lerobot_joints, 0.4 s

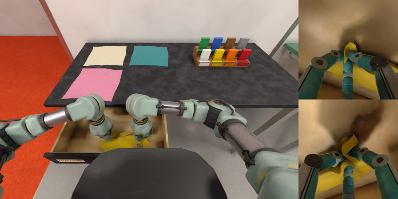R joints 61 9 -83 104 104 -123 -76, 386 35 708, 1 0 -100, -87 -50 0, 6, tips 0 -11 147, 10 6 147, -8 5 147. L joints 50 45 -68 123 104 -120 -99, 383 206 707, 0 0 -100, 87 -50 0, 3, tips 0 8 147, 7 -6 148, -9 -6 148. Torso joints 266. Base. Head 0 49. Camera 103 1 1299, 66 0 -75, 0 -100 0
{"right_j1.pos": 60.9, "right_j2.pos": 8.8, "right_j3.pos": -82.7, "right_j4.pos": 104.3, "right_j5.pos": 104.5, "right_j6.pos": -122.8, "right_j7.pos": -76.0, "right_grip.pos": 4, "right_thumb_x.pos": 0.0, "right_thumb_y.pos": -11.1, "right_thumb_z.pos": 146.5, "right_index_x.pos": 10.5, "right_index_y.pos": 5.6, "right_index_z.pos": 147.2, "right_middle_x.pos": -8.2, "right_middle_y.pos": 5.3, "right_middle_z.pos": 146.8, "left_j1.pos": 50.2, "left_j2.pos": 45.3, "left_j3.pos": -68.0, "left_j4.pos": 122.7, "left_j5.pos": 103.8, "left_j6.pos": -120.4, "left_j7.pos": -98.7, "left_grip.pos": 2, "left_thumb_x.pos": 0.0, "left_thumb_y.pos": 8.1, "left_thumb_z.pos": 147.5, "left_index_x.pos": 7.0, "left_index_y.pos": -5.9, "left_index_z.pos": 148.2, "left_middle_x.pos": -9.2, "left_middle_y.pos": -6.0, "left_middle_z.pos": 148.5, "t1.pos": 265.9, "forward.pos": 0.0, "left.pos": 0.0, "turn_left.pos": 0.0, "pan.pos": 0.0, "tilt.pos": 48.7}

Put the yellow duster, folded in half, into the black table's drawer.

{"right_j1.pos": 63.0, "right_j2.pos": 8.8, "right_j3.pos": -82.5, "right_j4.pos": 105.6, "right_j5.pos": 107.5, "right_j6.pos": -123.9, "right_j7.pos": -73.9, "right_grip.pos": 20, "right_thumb_x.pos": 0.0, "right_thumb_y.pos": 14.6, "right_thumb_z.pos": 129.7, "right_index_x.pos": -22.7, "right_index_y.pos": -12.5, "right_index_z.pos": 119.8, "right_middle_x.pos": 23.4, "right_middle_y.pos": -13.0, "right_middle_z.pos": 119.5, "left_j1.pos": 53.1, "left_j2.pos": 45.9, "left_j3.pos": -68.6, "left_j4.pos": 124.0, "left_j5.pos": 107.2, "left_j6.pos": -121.6, "left_j7.pos": -96.7, "left_grip.pos": 25, "left_thumb_x.pos": 0.0, "left_thumb_y.pos": -19.9, "left_thumb_z.pos": 128.5, "left_index_x.pos": -26.0, "left_index_y.pos": 15.2, "left_index_z.pos": 118.2, "left_middle_x.pos": 24.4, "left_middle_y.pos": 14.2, "left_middle_z.pos": 118.7, "t1.pos": 266.2, "forward.pos": 0.0, "left.pos": 0.0, "turn_left.pos": 0.0, "pan.pos": 0.0, "tilt.pos": 48.7}
